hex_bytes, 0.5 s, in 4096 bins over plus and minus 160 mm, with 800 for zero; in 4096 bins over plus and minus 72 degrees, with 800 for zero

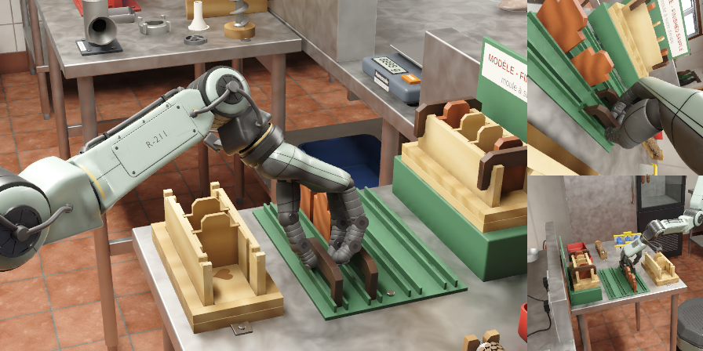R 78 644 1033, 13 91 -40, 95 1 33, 16, tips 20 39 149, 27 73 150, 6 75 150, -16 74 145. Base. Camera 694, 0 45 89, 100 0 0

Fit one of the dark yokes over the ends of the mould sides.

800800800800800800FFF7FE7FB8038017EB8018007AD80180079E801800800800
